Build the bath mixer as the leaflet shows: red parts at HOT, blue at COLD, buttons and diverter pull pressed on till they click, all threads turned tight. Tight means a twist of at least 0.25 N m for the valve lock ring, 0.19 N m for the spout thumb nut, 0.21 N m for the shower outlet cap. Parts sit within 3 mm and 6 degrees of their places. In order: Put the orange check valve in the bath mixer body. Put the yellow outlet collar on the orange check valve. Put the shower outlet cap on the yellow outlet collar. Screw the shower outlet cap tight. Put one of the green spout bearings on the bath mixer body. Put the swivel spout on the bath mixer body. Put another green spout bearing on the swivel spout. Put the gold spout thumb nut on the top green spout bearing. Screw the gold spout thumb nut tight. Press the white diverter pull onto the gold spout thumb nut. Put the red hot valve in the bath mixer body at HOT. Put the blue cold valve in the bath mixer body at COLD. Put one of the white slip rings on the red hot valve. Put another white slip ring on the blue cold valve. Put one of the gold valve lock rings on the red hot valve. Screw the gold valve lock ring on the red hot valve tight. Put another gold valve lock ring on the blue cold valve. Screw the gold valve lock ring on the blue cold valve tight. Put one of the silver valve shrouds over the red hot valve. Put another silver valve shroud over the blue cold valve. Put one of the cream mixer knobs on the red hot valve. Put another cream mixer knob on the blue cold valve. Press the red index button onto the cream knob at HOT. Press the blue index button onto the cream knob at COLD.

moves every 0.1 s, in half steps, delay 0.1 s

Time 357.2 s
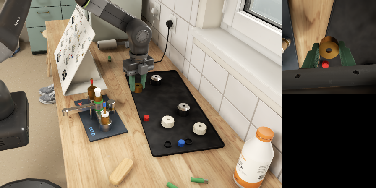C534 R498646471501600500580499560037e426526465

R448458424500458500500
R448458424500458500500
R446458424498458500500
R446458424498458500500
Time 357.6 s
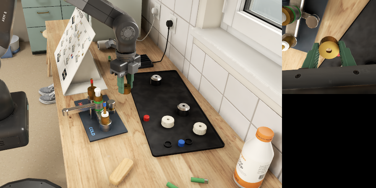C534 R488638457500600501561499580037e418520458

R447458426500458502500
R452464433500462502500
R459474443500468500500
R468492460498476500500
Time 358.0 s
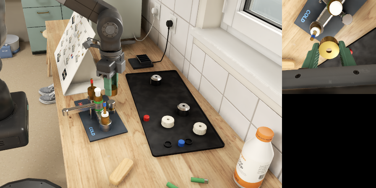C534 R476629439500600501531499595037e403513449

R482508477498486500500
R492508489
R496502497500498500500
hold
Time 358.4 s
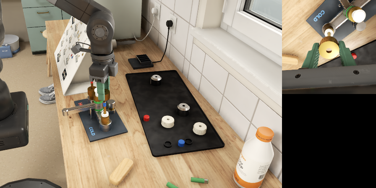C534 R473630435500600500522500598037e403513448

hold
R500498500
hold
R498502500
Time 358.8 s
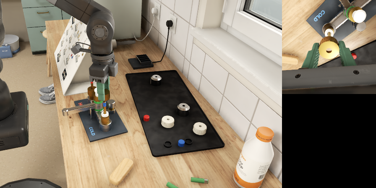C534 R473630435500600500522500598037e403513448

R498510502
R498522502
R498532500
R498534500
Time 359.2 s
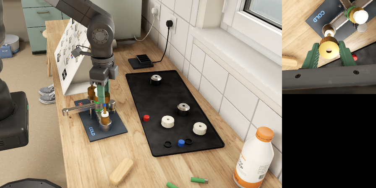C534 R473634435500600500522500598037e404513448

R498526500
R498520502
R498518502
R498522500
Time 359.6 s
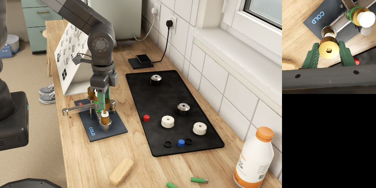C534 R473640435500600500522500598037e409515448

R498530500
R498536500
R498538502
R498532502
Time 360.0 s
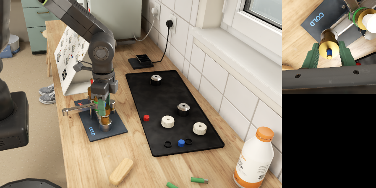C534 R473648435500600500522500598037e416518449

R498520500
R498510500
hold
hold
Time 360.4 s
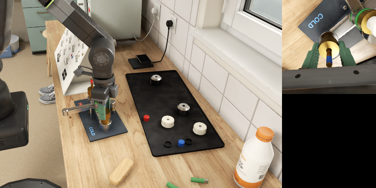C534 R473650435500600500522500598037e418519449

R498504500500546500500
R498504500500592500500
R498504500500610500500
R498504500500612500500
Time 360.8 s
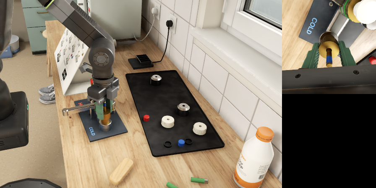C534 R473650435500600500561500580037e418519449

R498504500500612500500
R498504498500612500500
R498504498500610500500
R498504498500610500500
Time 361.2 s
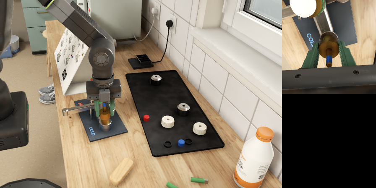C534 R473651435500600500600500509037e418519449

R498504500500612500500
R498504500500612500500
R498504500500612500500
R498502498500612500500
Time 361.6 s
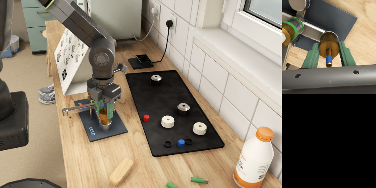C534 R473651435500600500574500433037e418519449

R498502498500612500500
R498502500500612500500
R498502500500610500500
R498502500500610500500
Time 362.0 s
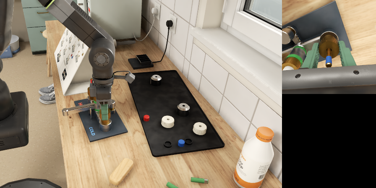C534 R473651435500600500500500400037e418519449

R498502500500612500500
R498502500500612500500
R498502500500612500500
R498502500500612500500
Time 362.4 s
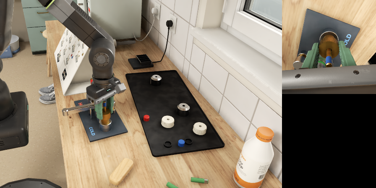C534 R473651435500600500426500432037e418519449

R498502500500612500500
R498502500500612500500
R498502500500610500500
R498502500500610500500
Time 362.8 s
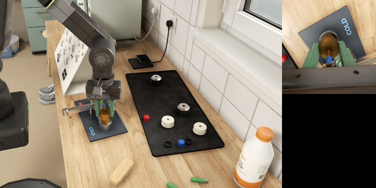C534 R473651435500600500402500519037e418519449

R498502500500612500500
R498502500500612500500
R498502500500612500500
R498502500500604500510
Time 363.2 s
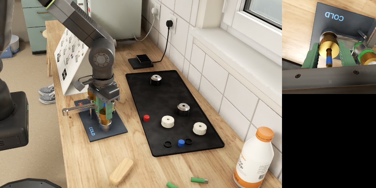C534 R473651435500600500439500579037e418519449

R498502500500566500500
hold
hold
hold
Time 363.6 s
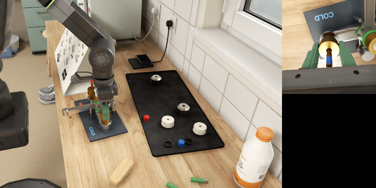C534 R473651435500600500474500597041e418519449

hold
R498498500500494500500
R498498500500456500500
R498498500500414500500
